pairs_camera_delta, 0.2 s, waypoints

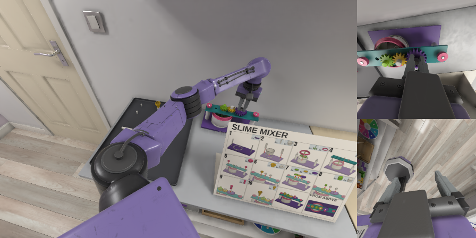R 451 456 127, 0 69 72, 53 61 -59, 94. L 312 -54 763, 0 69 72, 85 38 -37, 14. Base. Head 58 46. Camera 647, 0 -69 -72

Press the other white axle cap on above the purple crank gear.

R: position x=+0 y=+0 z=+0 rotation rx=+0.0 ry=+0.0 rz=+0.0 | L: position x=+0 y=-1 z=-1 rotation rx=+0.1 ry=+0.1 rz=-0.1 grip=-14 | base forward=+0 left=+0 turn_left=+0.0 | head pan=-0.1 tilt=+0.0
